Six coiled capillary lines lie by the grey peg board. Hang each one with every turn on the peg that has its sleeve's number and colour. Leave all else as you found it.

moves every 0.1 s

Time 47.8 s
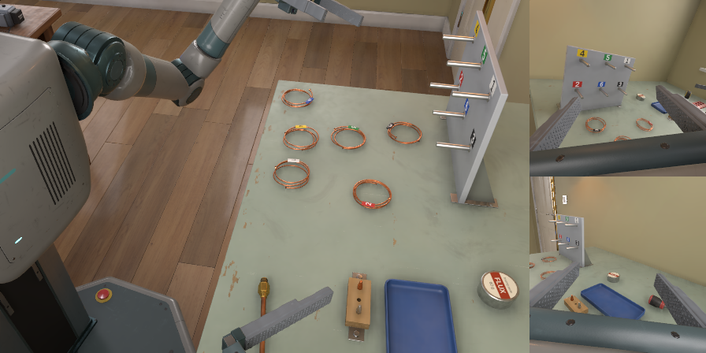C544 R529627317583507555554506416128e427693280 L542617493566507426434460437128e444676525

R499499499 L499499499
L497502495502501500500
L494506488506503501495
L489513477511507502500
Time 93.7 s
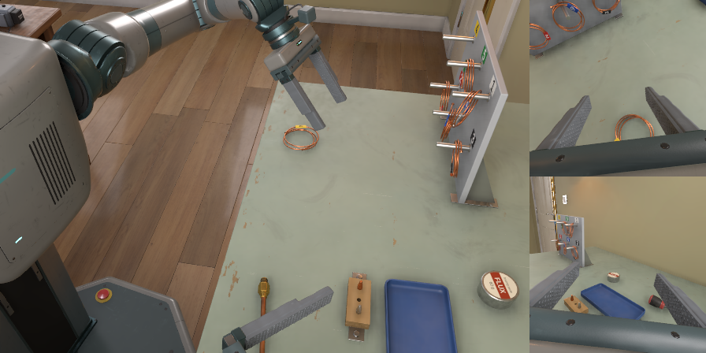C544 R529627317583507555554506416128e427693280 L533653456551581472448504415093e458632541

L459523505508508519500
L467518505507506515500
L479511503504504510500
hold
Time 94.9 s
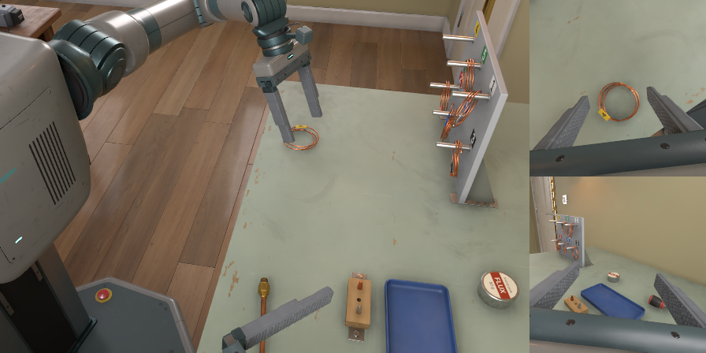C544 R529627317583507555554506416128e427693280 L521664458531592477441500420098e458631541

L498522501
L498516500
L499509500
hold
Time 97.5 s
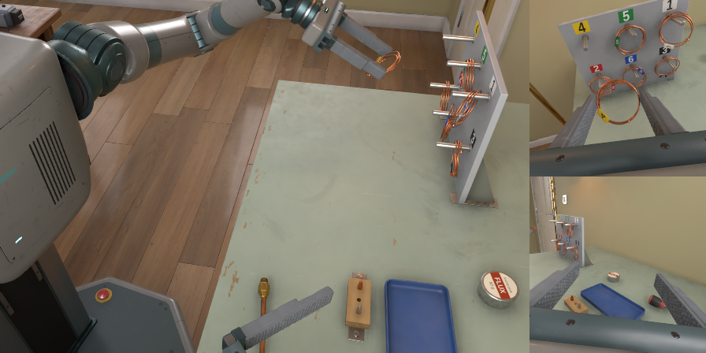C544 R529627317583507555554506416128e427693280 L564629472586544475470504405073e456648537

L544461518491489478500
L537466516492491481500
L529472512493493484500
L517482507
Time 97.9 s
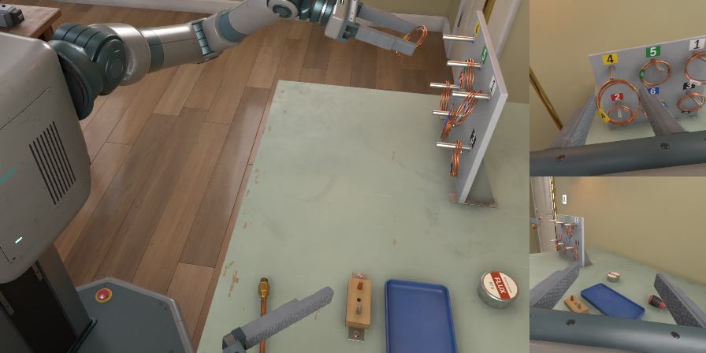C544 R529627317583507555554506416128e427693280 L576620476595526480479501402073e459651534

L508490504498497494500
L502495501
hold
hold
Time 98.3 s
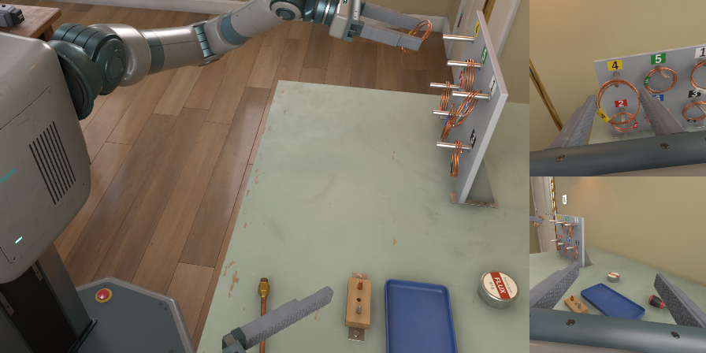C544 R529627317583507555554506416128e427693280 L578618477596521482482500402073e460652533

hold
L507499498499500498500
L517499497499500496500
L530500494499500492500
L540501493499500490500
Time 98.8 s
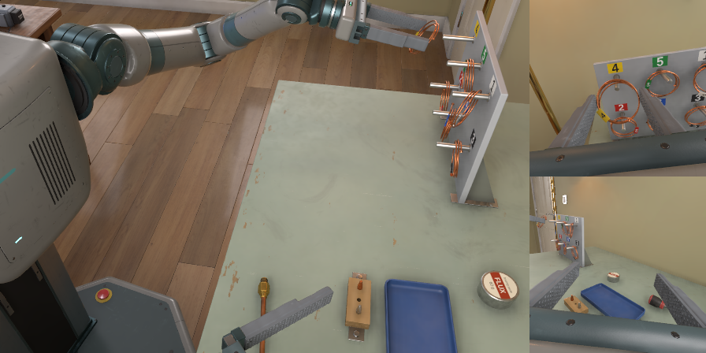C544 R529627317583507555554506416128e427693280 L583618477597517482482500402073e462653532

L541505492498500489500
L537508493498501489500
L525510494499501491500
L514510496499501494515
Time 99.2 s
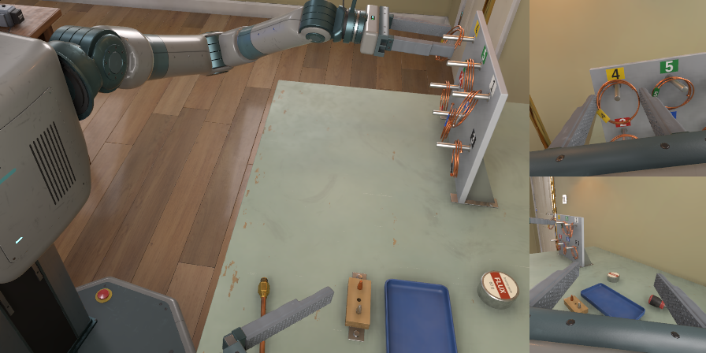C544 R529627317583507555554506416128e427693280 L595621474598506482482500402073e467658528

L505507498500500496500
hold
hold
hold
